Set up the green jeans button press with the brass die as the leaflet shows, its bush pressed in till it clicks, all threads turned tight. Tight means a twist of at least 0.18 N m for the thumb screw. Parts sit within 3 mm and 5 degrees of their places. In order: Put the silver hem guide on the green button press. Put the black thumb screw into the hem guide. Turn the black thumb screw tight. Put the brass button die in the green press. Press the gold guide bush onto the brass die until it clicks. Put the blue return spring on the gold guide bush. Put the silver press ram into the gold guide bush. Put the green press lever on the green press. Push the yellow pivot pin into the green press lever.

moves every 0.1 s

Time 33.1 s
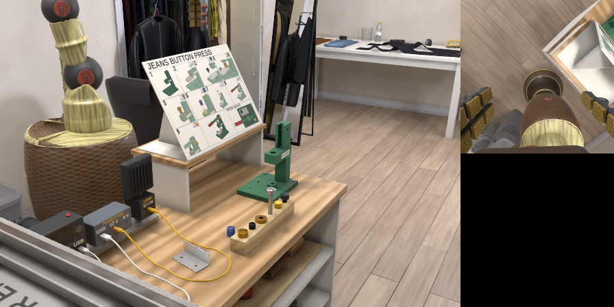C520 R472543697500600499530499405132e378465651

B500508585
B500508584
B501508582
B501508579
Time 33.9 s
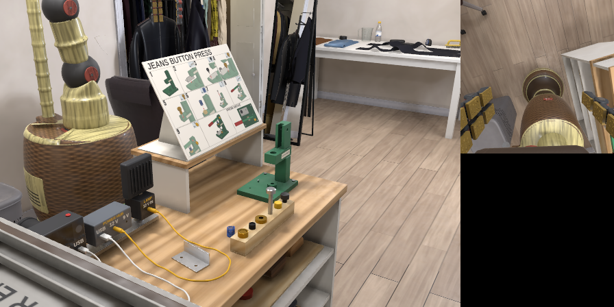C520 R437543744500600499569499428132e373465661

B501506560
B501505555
B500505550
B500505544
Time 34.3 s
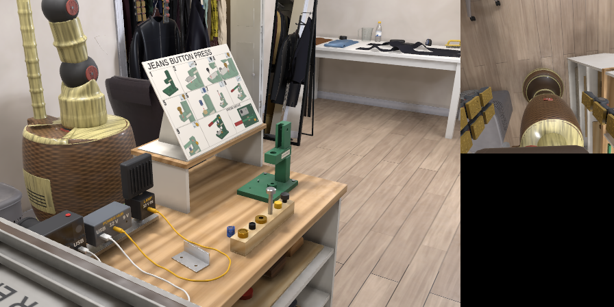C520 R421543756500600499580499440132e371465664

B500504538
B501503532
B501503526
B500502520
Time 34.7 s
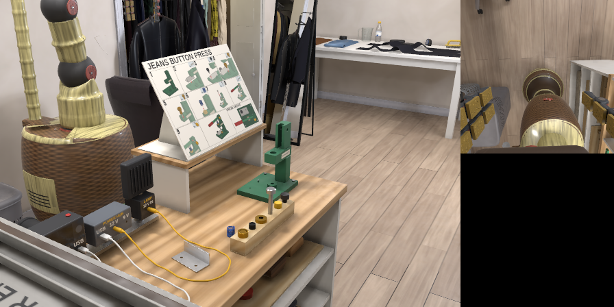C520 R411543761501600499585499447132e369465665

B500501514
hold
hold
hold
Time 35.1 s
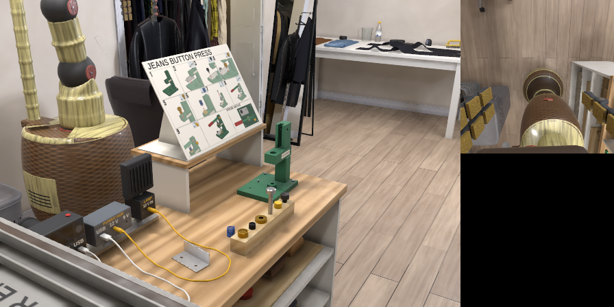C520 R409543762500600499586499449132e368465666

B501500500
B504500501
B508499503
B512499504
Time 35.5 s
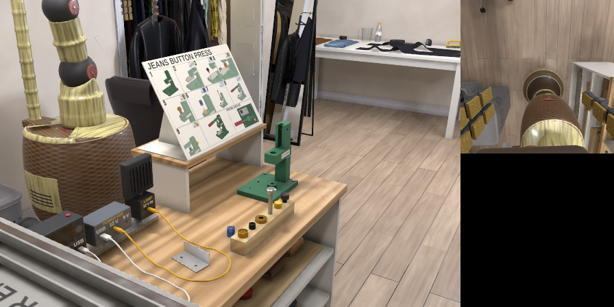C520 R409543764501600500586499449132e369465667

B516499504
B520498505
B523497507
B527497508
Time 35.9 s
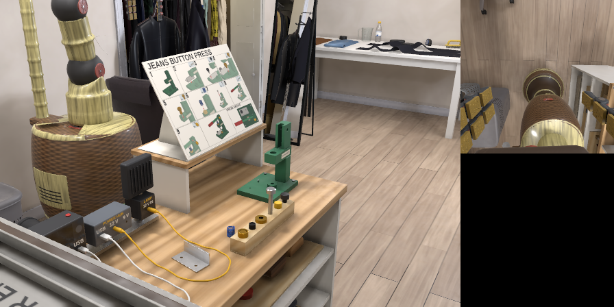C520 R413543772500600499587499451132e374465674

B531498508
B534498509
B536497510
B539496511
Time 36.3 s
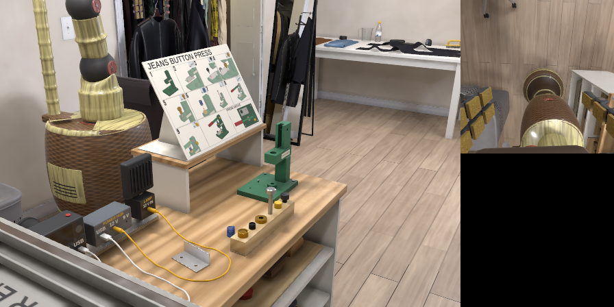C520 R418543786501600499588499453132e382465686

B542496512
B544497513
B545497513
B546496513
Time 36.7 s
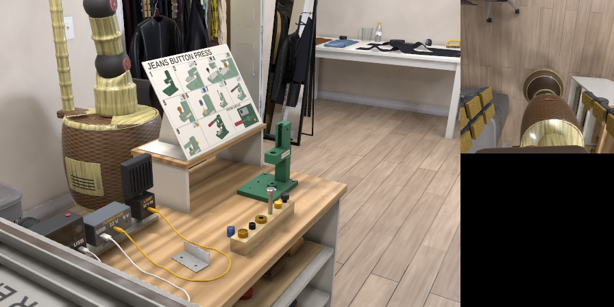C520 R424543803501600499590499456132e391465701

B548496513
B549496513
B549496514
B549496514
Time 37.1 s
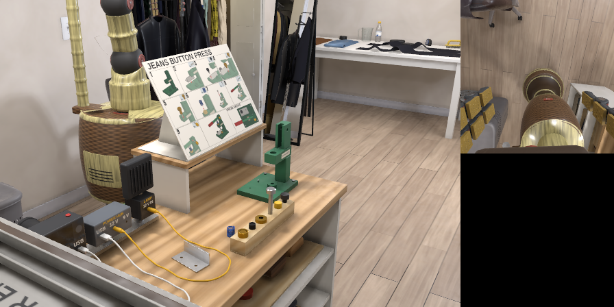C520 R430543822501600499592499460132e401465719

B549496514
B548496514
B547496513
B546496513
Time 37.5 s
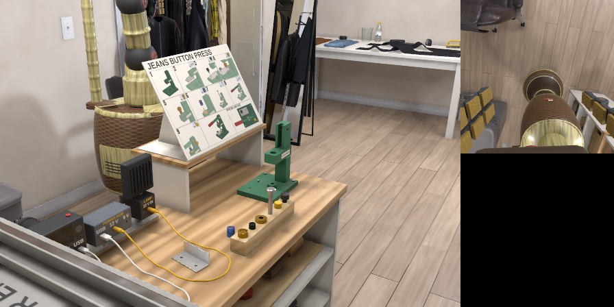C520 R435543841501600499593499464132e410465737

B545496512
B543496512
B540497511
B538497511
